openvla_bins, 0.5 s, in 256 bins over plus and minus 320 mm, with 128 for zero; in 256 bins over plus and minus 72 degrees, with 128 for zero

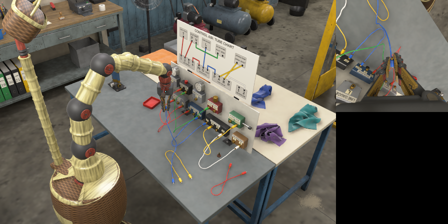R -12 -27 1926, 2 73 69, -99 -6 9, 11. Base. Camera 1394, -2 -79 -61

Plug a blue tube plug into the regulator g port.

163 136 159 129 176 165 1 128 128 128
